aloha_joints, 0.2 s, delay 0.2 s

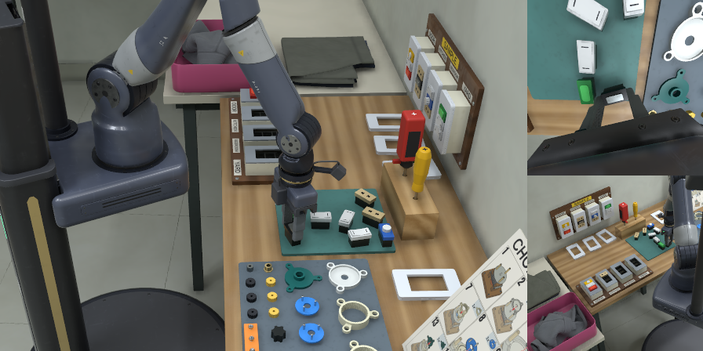R joints 52 45 103 0 33 -47, 297 -306 44, -1 1 -100, -10 -99 -1, 43. Torso joints 532. Base. Camera -271 -1237 943, 38 72 -58, 89 -46 2
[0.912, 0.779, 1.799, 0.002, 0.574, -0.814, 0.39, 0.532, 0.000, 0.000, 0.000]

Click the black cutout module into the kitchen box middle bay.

[0.897, 0.679, 1.811, 0.003, 0.662, -0.800, 0.30, 0.533, 0.000, 0.000, 0.000]
